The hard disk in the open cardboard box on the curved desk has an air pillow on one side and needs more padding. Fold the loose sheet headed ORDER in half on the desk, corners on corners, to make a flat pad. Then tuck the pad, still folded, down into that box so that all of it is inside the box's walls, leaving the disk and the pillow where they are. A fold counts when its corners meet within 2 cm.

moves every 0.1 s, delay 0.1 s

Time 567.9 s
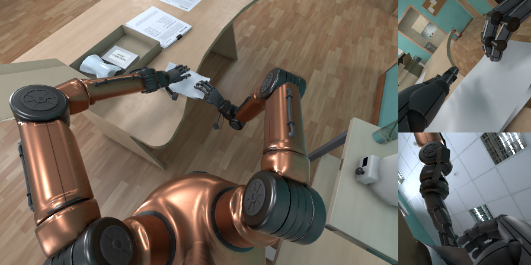C564 R496659376421520558480402506042t513512604i518566605m503566605r489567602e555603334 L475660384510598518452521415025t547413563i523379581m504371586r485378581e411586303

L506521497
L502519499
L500516499m500499498
L499512500m500499498
L499508500
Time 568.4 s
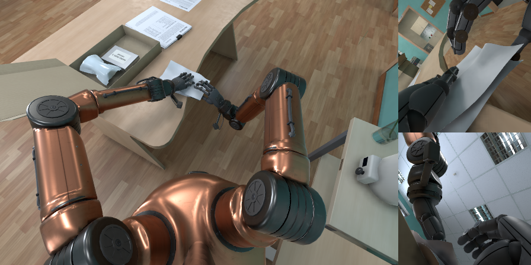C564 R496659376421520558480402506042t513512604i518566605m503566605r489567602e555603334 L478669383510598518452521415025t547413563i523379581m504372587r485378581e411596304

Lm499499498
L500498499m499499498
L499488499
L498478499
L497472499m500499498e502467500
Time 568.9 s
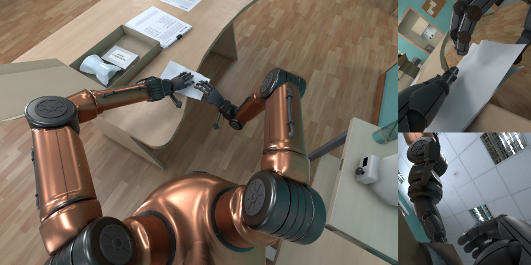C564 R496659376421520558480402506042t513512604i518566605m503566605r489567602e555603334 L477667382510598519452521415025t547413563i523379581m503371586r485378581e411596303

L489473496e495469495
L477476492499499500500m500499499
L467479489
L463482488500499500500
L462484488500498500500m500498498
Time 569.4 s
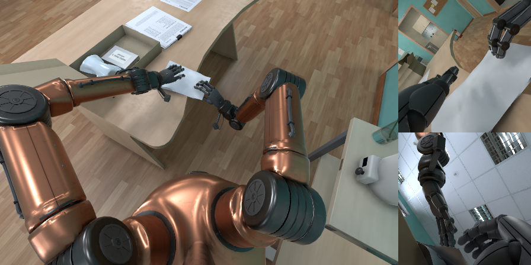C564 R496659376421520558480402506042t513512604i518566605m503566605r489567602e555603334 L466654379510598518453521414025t547413563i523379581m503371586r485378581e405581298

L462484487500498500500
L464485488500498500500
L469487490
L480492493499499500500
L492496497
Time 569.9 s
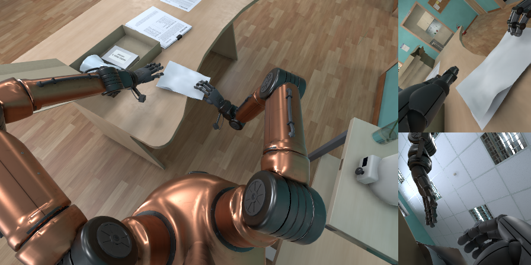C564 R496659376421520558480402506042t513512604i518566605m503566605r489567602e555603334 L447647373509598519456521413026t547413563i523379581m503370585r485378581e396569287

hold
hold
R502499499 L500500500
R508499495498501500500e512498497
R515500492497503500500e522499494
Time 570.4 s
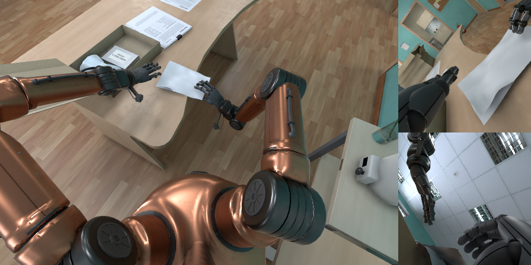C564 R496659376421520558480402506042t513512604i518566605m503566605r489567602e555603334 L446646373509598518456521413026t547413563i523379581m503370585r485378581e397566286

R520500490496503501500
R520499489495502500500
R519496490493500495500
R518491492491497491500
R516487495490494488500
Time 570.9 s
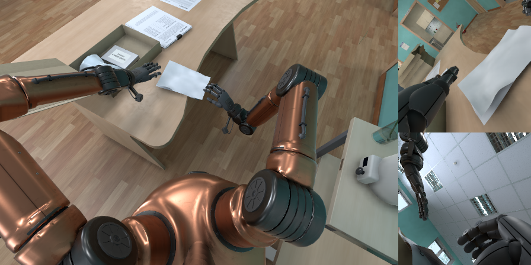C564 R507658371424530558476405517042t513512604i518566605m503566605r489567602e565598332 L446646373509598518456520413026t547413563i523379581m503370585r485378581e397566286

R511484498490492485500
R508484499490491485500
R507487499491492487500
R505493500495496492500
hold
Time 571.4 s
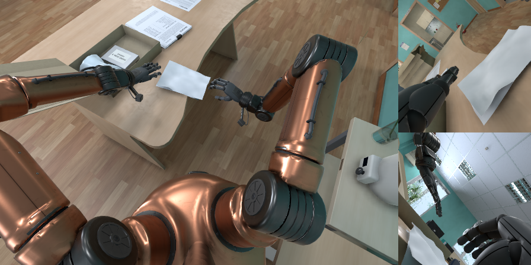C564 R512652369428557540450418528042t513512604i518566605m503566605r489567602e565575329 L446646373509598518456520413026t547413563i523379581m503370585r485378581e397566286

R500499500
hold
hold
hold
L512504504
L525509508500501500500
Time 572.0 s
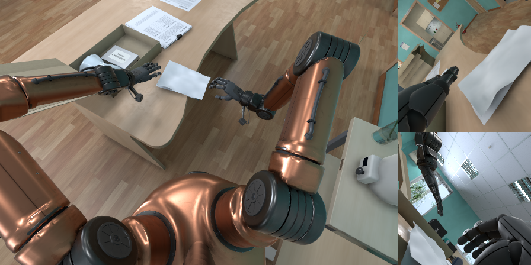C564 R512651369429558540450418528042t513512604i518566605m503566605r489567602e564573329 L447646373509598518456520413026t547413563i523379581m503370585r485378581e397566286

L534513512
L539514513501501500500
L541515513501502500500
L539516513
L533517511500501500500e522518519
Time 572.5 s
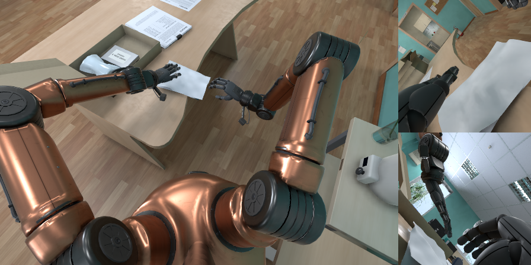C564 R512651369429558540450418528042t513512604i518566605m503566605r489567602e565573329 L467654380510598518454521414026t547413563i523379581m503370585r485378581e403579296

L524518508e518518515
L514518505
L505517502
L501516501
L500516500
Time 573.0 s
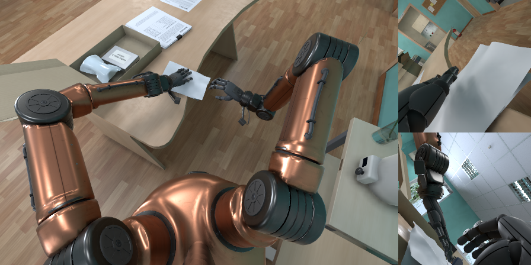C564 R512652369429558540450418528042t513512604i518566605m503566605r489567602e564573329 L476664383510598518453520414026t547413563i523379581m503370585r485378581e411590303

L500516500
L499514500
L495508497
L489503494
L485502492
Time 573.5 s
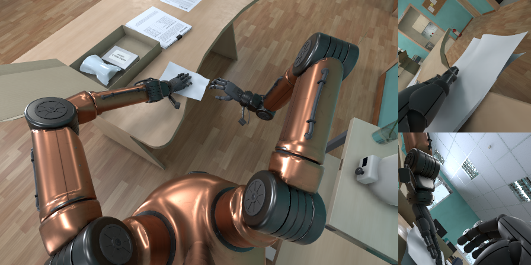C564 R512652369429558540450418528042t513512604i518566605m503566605r489567602e564573329 L474671382510598519453521414026t547413563i523379580m503369584r485378581e410597303

L484501492
L484501492r500500501
L484501492i499502502m501501500
L485501492m501501500
L485501492m500502500r500501501
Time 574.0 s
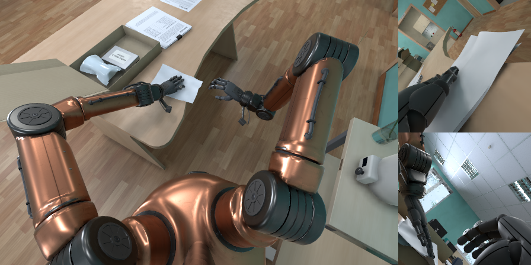C564 R512652369429558540450418528042t513512604i518566605m503566605r489567602e564573329 L466671378510598519453522414026t547413563i523379580m504369584r485378581e403596298

L485501492i499502502
L484501492m500502500
L485501492m500503502
L486501492
L490501495m500502502
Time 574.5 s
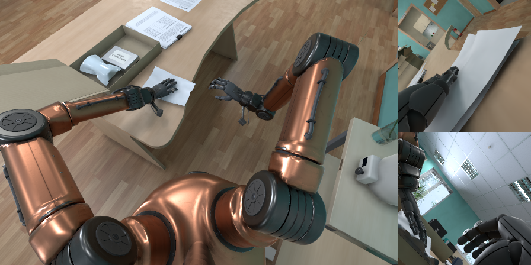C564 R512652369429558540450418528042t513512604i518566605m503566605r489567602e564573329 L459670374510598519453522414025t547413563i523379581m504371584r485378582e397595294

Li499502502
Lm500502503
Li499501503r500501500
L500500499m500502504
R500500500 L500494499m500503505
L501485500r500499500
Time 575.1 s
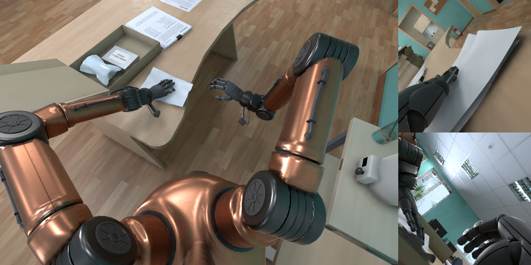C564 R512652369429558540450418528042t513512604i518566605m503566605r489567602e564573329 L457670374510598519453522414025t547413563i522379582m504371585r485379582e396595292

L504477499499501501500i500501500m500501502r500499500e506471503
L509475498500502501500i501499498m500498498
L518483496500504500500
L525494495500504500500
L521508496500503500500m500499499
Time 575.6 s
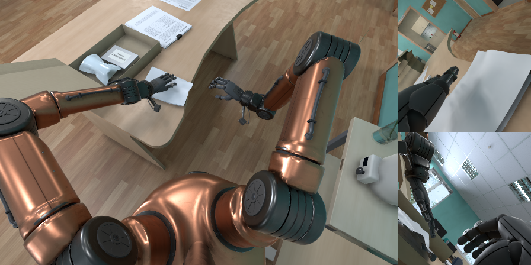C564 R512651369429558540450418528042t513512604i518566605m503566605r489567602e564573329 L461660373510598518450521416024t547413563i522380582m504372587r485378582e398583293

L512519498
L504521499
L501518500
L500514500
L500510500
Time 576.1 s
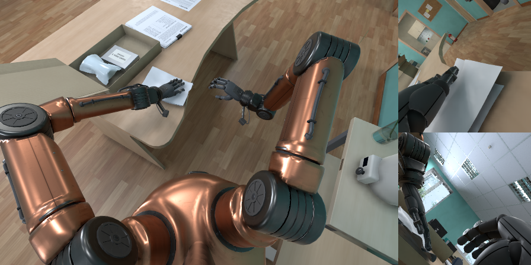C564 R512651369429558540450418528042t513512604i518566605m503566605r489567602e565573329 L467668372511598518448521417025t547413563i523380581m504371586r485378582e399593295

L500506499
L499502499m500502502
L500493500
L500483499i500501502m500504503r500501501
L503476498m500502502
